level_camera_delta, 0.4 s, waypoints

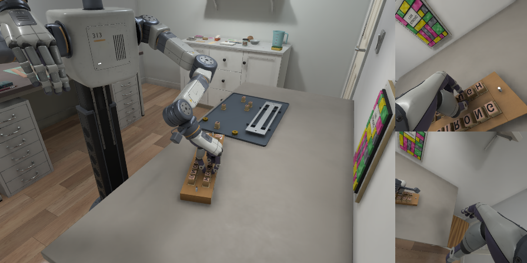R -311 172 512, 0 100 0, 73 0 -69, 96, tips 15 -12 123, 21 106 124, 4 106 125, -13 107 122, -28 104 102. L 42 527 649, 0 100 0, -99 0 17, 5, tips 16 -32 124, 16 -60 125, 7 -45 63, -10 -43 56, -22 -42 51. Base. Camera 1434, 0 50 86, 100 -1 0

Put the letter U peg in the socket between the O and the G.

R500500500 L500501500500500500506t500505500i500495500m500500500r500501500l501500500 B500500500
